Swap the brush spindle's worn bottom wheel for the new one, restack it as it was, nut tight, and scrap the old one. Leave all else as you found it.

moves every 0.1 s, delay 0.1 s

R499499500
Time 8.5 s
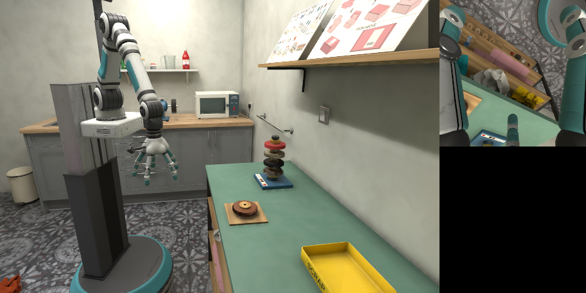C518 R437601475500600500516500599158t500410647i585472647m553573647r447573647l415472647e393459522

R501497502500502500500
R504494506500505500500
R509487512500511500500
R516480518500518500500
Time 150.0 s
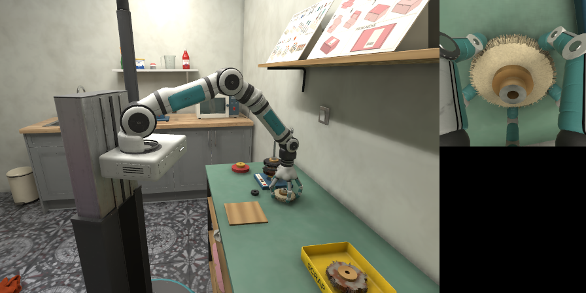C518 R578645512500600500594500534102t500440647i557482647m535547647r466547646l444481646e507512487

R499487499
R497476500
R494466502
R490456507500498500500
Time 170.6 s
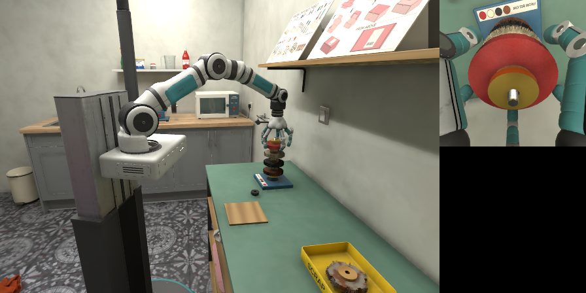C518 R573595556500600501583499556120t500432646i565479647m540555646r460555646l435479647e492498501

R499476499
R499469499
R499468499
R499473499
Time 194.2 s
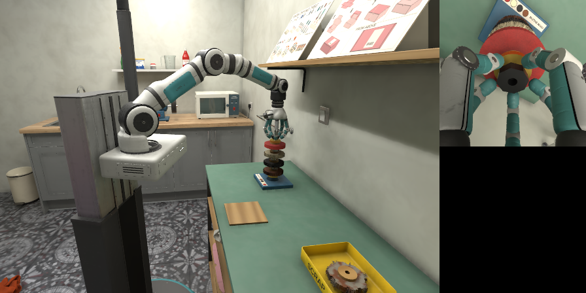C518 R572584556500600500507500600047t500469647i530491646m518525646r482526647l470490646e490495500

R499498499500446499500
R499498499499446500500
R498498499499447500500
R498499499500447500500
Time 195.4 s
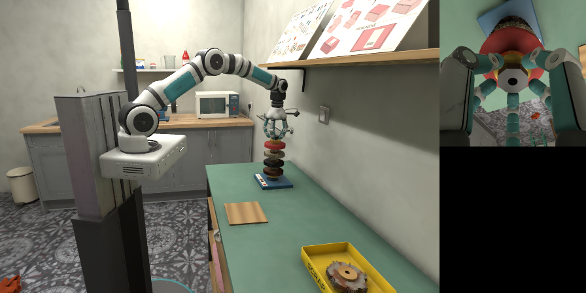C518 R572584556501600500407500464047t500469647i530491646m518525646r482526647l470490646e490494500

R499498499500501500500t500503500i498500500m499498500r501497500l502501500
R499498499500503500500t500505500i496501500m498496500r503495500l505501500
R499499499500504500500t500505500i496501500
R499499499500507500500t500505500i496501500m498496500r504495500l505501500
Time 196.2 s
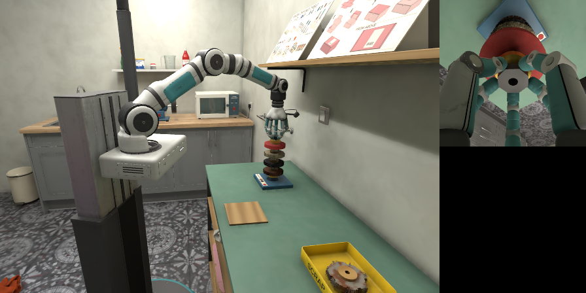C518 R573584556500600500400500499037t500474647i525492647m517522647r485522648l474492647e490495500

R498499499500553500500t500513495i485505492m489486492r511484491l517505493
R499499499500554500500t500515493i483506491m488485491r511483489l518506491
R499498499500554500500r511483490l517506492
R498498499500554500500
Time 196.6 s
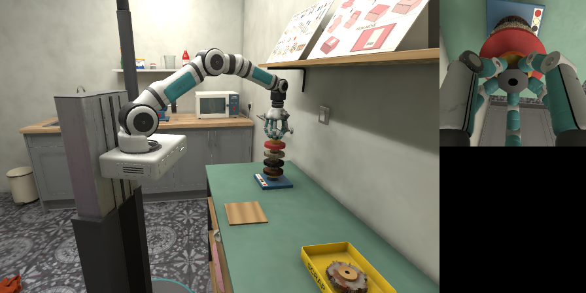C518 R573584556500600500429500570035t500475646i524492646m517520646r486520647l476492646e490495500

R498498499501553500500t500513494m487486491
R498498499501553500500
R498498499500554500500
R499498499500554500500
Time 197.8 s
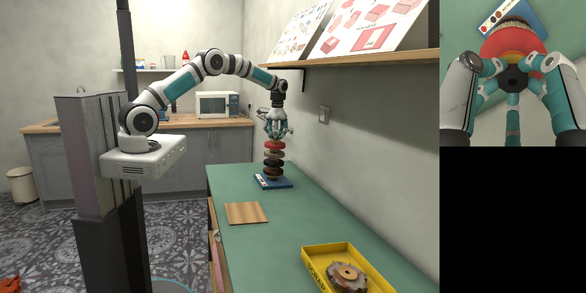C518 R572584556500600500600500501034t500475646i524492646m516520646r486520647l476491646e490495500

R499498499501554500500
R499498499500554500500
R499498499500554500500
R499498499500554499500
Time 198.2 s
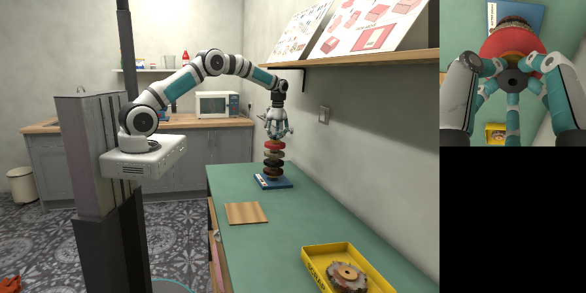C518 R572584556500600500578500437034t500475646i524492646m516520646r486520647l476492646e491495500

R499498499500554499500
R499498499500553500500
R499498499501553500500
R499498499500554499500
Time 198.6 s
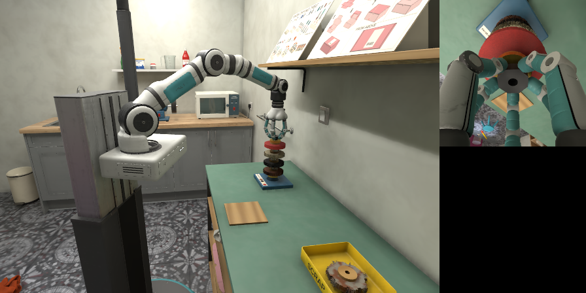C518 R572584556500600500501500400034t500475646i524492646m516520646r486520647l476492646e491495500

R499498499500554499500
R499498499500540500500
R499498499500519500500
hold
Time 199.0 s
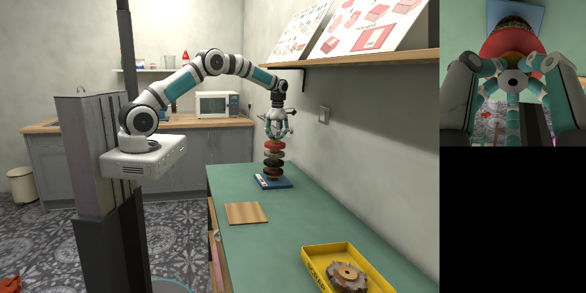C518 R572584556500600500435500424034t500475646i524492646m516521646r486520647l476492646e491495500

hold
Ri485505492m488487492l515507492
R498498499500499500500t500506498i492502497m494494497r505492496l507504497
R498498499500497500500t500499500i500499500m500499500r501500500l501500500
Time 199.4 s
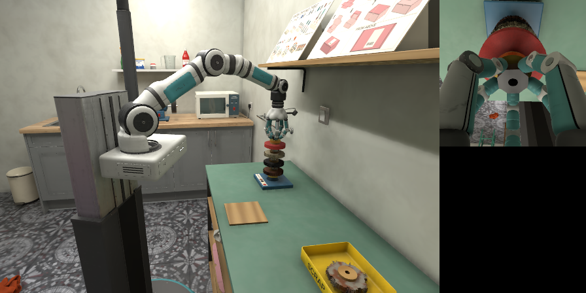C518 R573584556500600500432500427035t500475646i524492646m516521646r486520647l476492646e491495500

R498498499500496499500m501500500r500501500l499500500
R498499499500493499500i501500500m501500500
R499499499500476500500t500500499m500500499r500500499l499500499
R499499499500457500500t500499499i501500499m501501499r499501499
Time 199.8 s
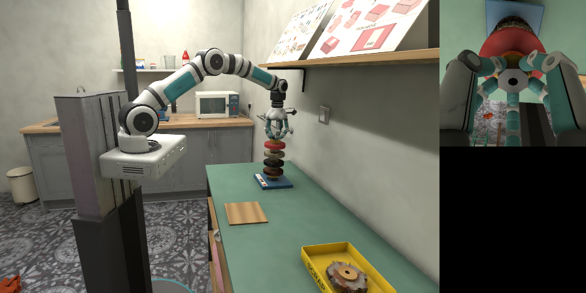C518 R572584556501600500440500420038t500474647i526492647m518522647r485522647l475491647e490495500

R499499498500448500500t500495499i504498499m502504499r498504499l496499499
R498499498500447500500t500496500m502503500r498504500l496500500
R499499499500447500500i502498500l497500501
R499499499500446500500t500499501i501500501m500500501
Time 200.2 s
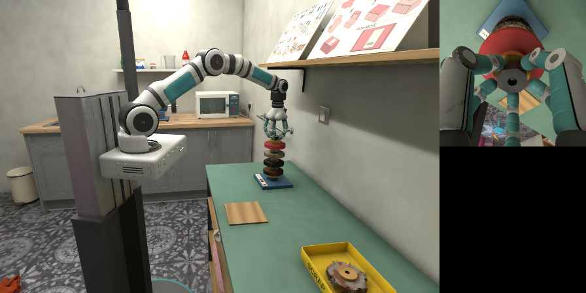C518 R572584556500600500510500400045t500470646i529491646m519525646r482525647l471490646e490495500

R498498499500446500500i500500501m499500501
R498498499500446500500
R498498499500446500500m499501500
R499499499500447500500
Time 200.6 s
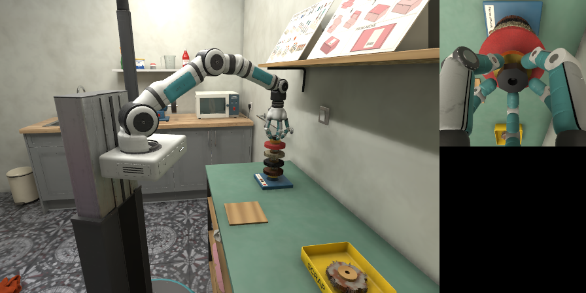C518 R572584556500600500578500437046t500469647i530490647m518525647r482526647l470490647e490495500

R499499499500447500500
R499499499500447500500i501500500r500499500
R498499499500446500500
R498499499500446500500
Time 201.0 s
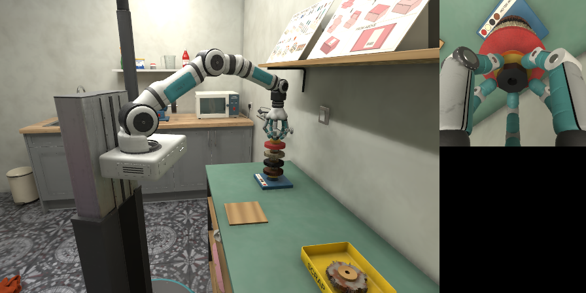C518 R573584556500600500599500510047t500469647i530490647m518526647r482526647l470490647e491495500

R498498499500447500500
R499498499500447499500
R499499499500446499500
R498499499500446500500
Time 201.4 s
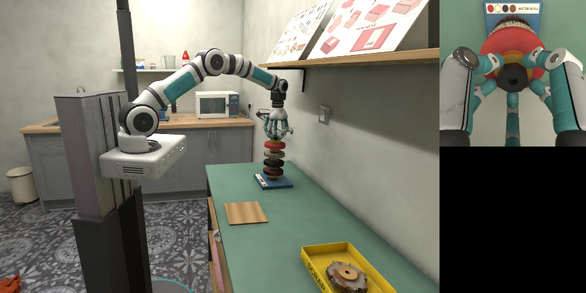C518 R573584556500600500570500571046t500469647i530490647m518526647r482525647l470490647e490495500

R499499499500447500500
R499498499500447500500
R499499499500447500500
R498499499500446500500
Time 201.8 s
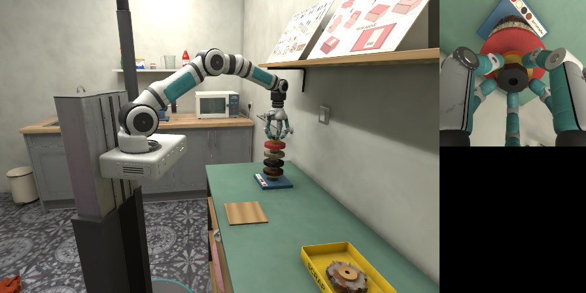C518 R573584556500600500490500599046t500469647i530490647m518526647r482525647l470490647e491495500

R498499499500446499500
R498498499500446499500
R498498499500447500500
R499498499500447500500
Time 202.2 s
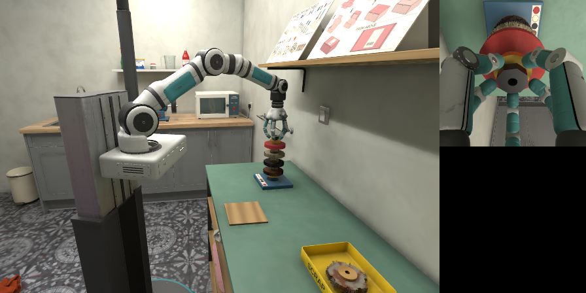C518 R572584556500600500422500563046t500469647i530490647m518526647r482525647l470490647e490495500

R499499499500447500500
R499499499500446500500
R499499499500446499500
R498499499500460499500
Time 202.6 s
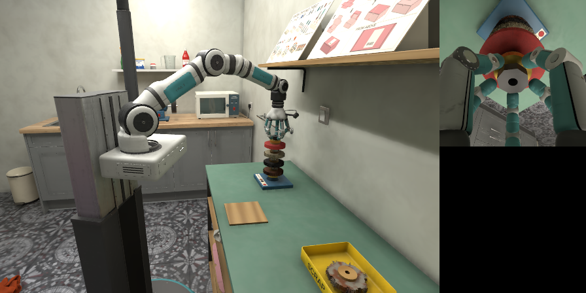C518 R573584556500600500401500489046t500469647i530490647m518526647r482525647l470490647e491495500

R498498499500482500500
R499498499500496500500
hold
Rt500501500i499500500m500499500r501499500l501500500
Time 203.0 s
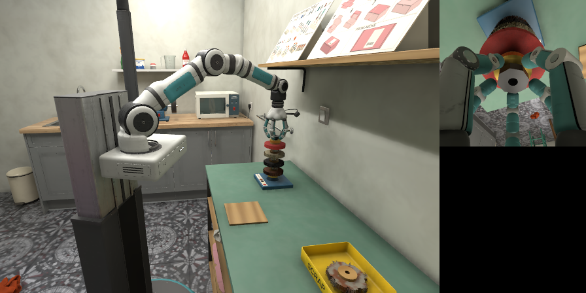C518 R573584556500600500407500464046t500469647i530490647m518526647r482525647l470490647e490495500

R498499499t500504500i496501500m498496500r503496500l504501500
R498499499500502500500t500505500i495501500m497496500r503495500l505502500
R498499499500503500500t500505500i495502500m497496500r504495500l505502500
R498498499500504500500t500505500i495502500m497496500r504495500l505502500
R498498499500517500500t500501500i499500500m497495500r501499500l501500500
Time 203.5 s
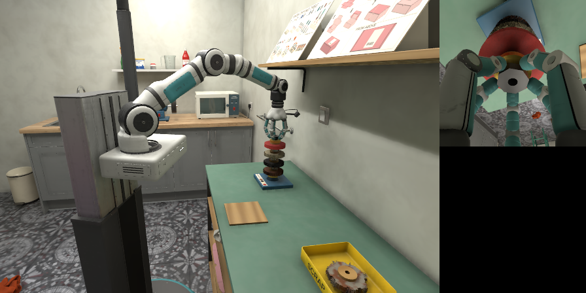C518 R572584556500600500406500465039t500473647i527491647m516522647r484522647l474491647e490495500

R499499499500536500500t500504498i494502497m497496498r504494497l506502497
R499499499500549500500t500509496i487505494m492491494r507488493l513504494
R499499499501553500500t500514493i481507490m489486490r511483489l519505490
R499499499501554500500m488486490l519505490
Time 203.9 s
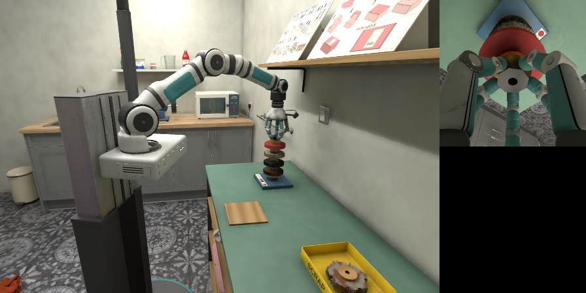C518 R572584556500600500401500510035t500474647i526491647m515520647r485521647l475493647e491495500

R499498499500554500500r511484490
R498498499500554500500
R498498499500554500500l519504491
R498498499500553500500
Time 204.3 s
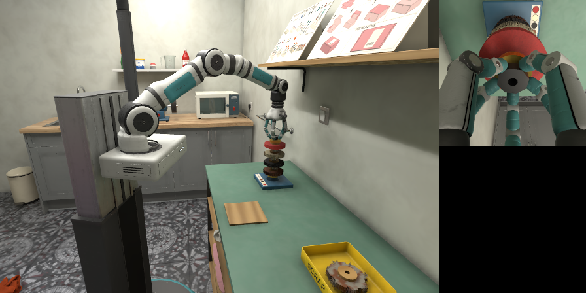C518 R572584556500600500437500578033t500475646i525492646m515520646r486520647l476493646e490495500

R498498499500553500500
R498498499500554500500
R498498499500554500500
R498498499500554500500
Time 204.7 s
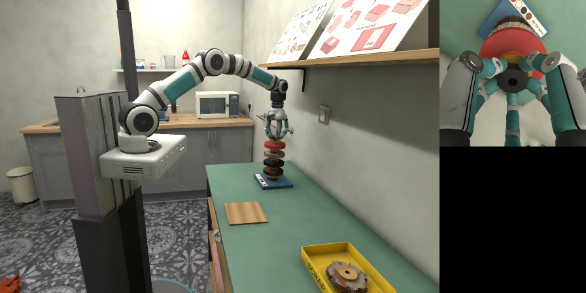C518 R572584556500600500501500600033t500475646i525492646m515520646r485520647l476493647e490495500

R498498499501553500500
R498498499501553500500
R498498499500554500500
R498498499500554500500
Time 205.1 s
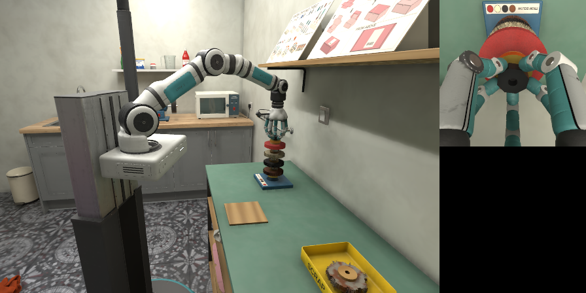C518 R572585556500600500571500570033t500475646i525492646m515520646r485520647l476493647e490495500

R498498499500554500500i482505491m488487491l519503491
R498498499501554500500
R498498499501554500500
R498498499500553500500
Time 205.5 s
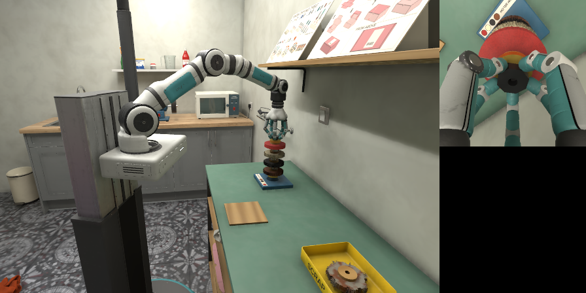C518 R572585556500600500599500489033t500475646i525492646m515520646r485520647l476493647e490495500

R498498499500553500500
R498498499500554500500
R498498499500554500500
R499498499500554499500
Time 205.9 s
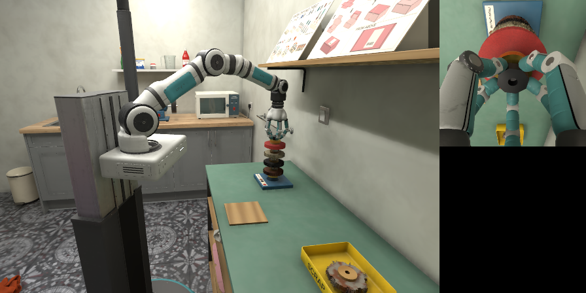C518 R572585556500600500570500429033t500475646i525492646m515520646r485520647l476493647e491495500

R499498499500553499500
R498498499500553500500
R499498499501554500500
R499498499500554500500
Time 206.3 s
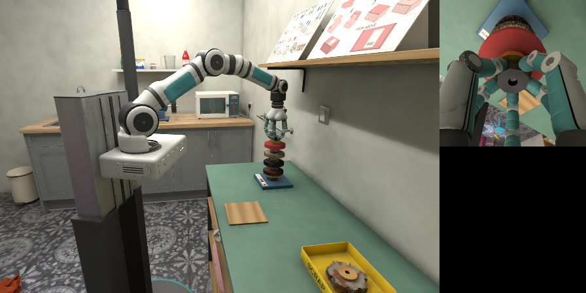C518 R572585556500600500489500401033t500475646i525492646m515520646r485520647l476492647e491495500

R498498499500547499500
R499498499500528499500
hold
R499498499l519502490
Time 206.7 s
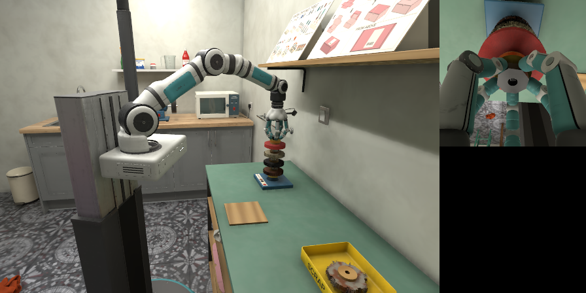C518 R572585556500600500433500426033t500475646i525492646m515520646r485520647l476492647e490495500

hold
Rt500509496i488503495m492491495r508490494l513502494
R499498499500499500500t500502499i497501499m498498499r502498499l503501499
R499498499500497500500t500499500i501500500m500501500r500501500l499500500
R499498499500496500500
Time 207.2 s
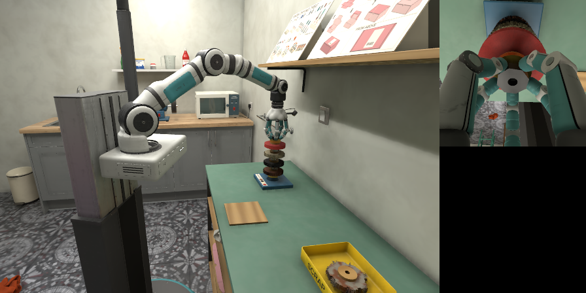C518 R572585556500600500432500426035t500475647i525492647m515520647r485520647l475492647e490495500

R498499499500490500500t500499500m501500500r500500499
R498499499500472500500t500499500i501499500m501500500r500500499l500500499
R498499499500455500500t500496500i503498500m503502500r499503500l497499500
R499499499500447500500t500495500i504498500m503503500r498505500l496498500
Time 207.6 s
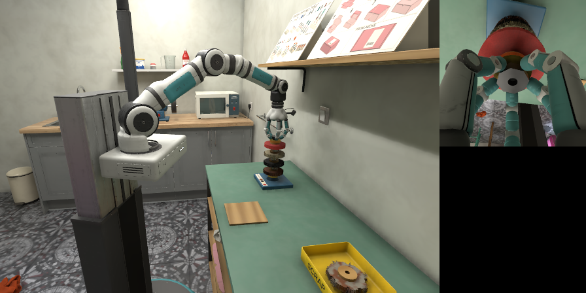C518 R572585556500600500449500414038t500473647i527492647m516522647r483521647l474492647e490495500

R499499499500446500500t500496499i503499499m502503499
R499499499500446500500t500498500i501500500m501502500r499502500l498499500
R498499499500446500500
R498498499500447500500t500501500
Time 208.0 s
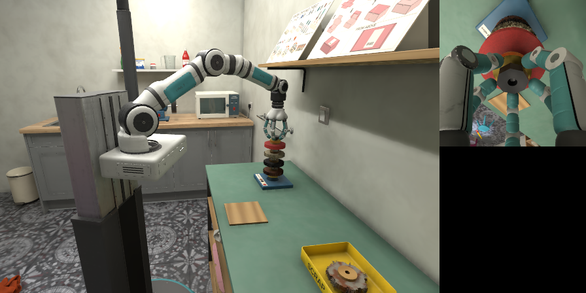C518 R573585556500600500514500401047t500468646i530490646m518525646r481526647l471490647e491495500

R498498499500447500500
R499499499500446500500
R499499499500446500500
R499499499500446500500
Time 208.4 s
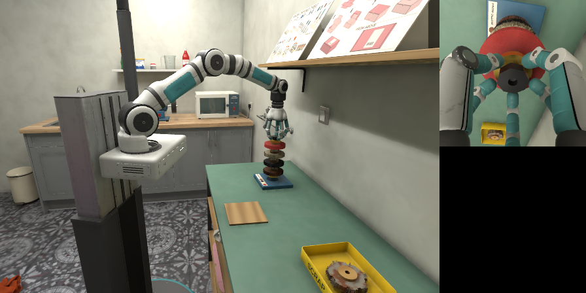C518 R572585556500600500586500449047t500469646i530490647m518525647r481526647l470490647e491495500

R498499499500446500500
R498499499500447500500
R498498499500447500500
R499498499500446500500
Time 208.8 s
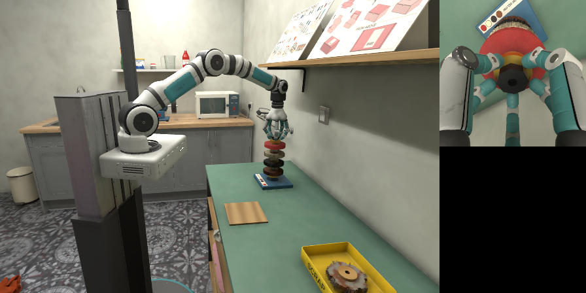C518 R572585556500600500597500525047t500469646i530490647m518525647r481526647l470490647e491495500

R499499499500446500500
R499499499500446500500
R498499499500446500500
R498499499500447500500
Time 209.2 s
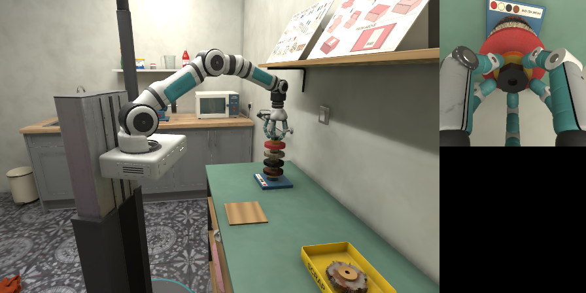C518 R572585556500600500550500586047t500469646i530490647m518525647r481526647l470490647e491495500

R498499499500453500500
R499498499500472499500
hold
hold
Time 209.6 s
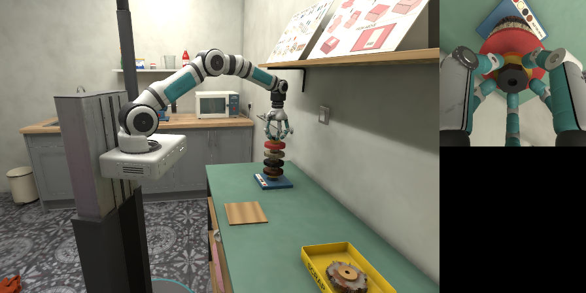C518 R572585556500600500490500599047t500469646i530490647m518525647r481526647l470490647e491495500

hold
R499499499500501500500t500502500i497501500m498498500r502497500l502501500
R499499499500502500500t500505500i495501500m497496500r503495500l505502500
R498499499500504500500i495501500m497496500r503495500
R498499499500508500500t500505500i495502500m497495500r504495500l505502500
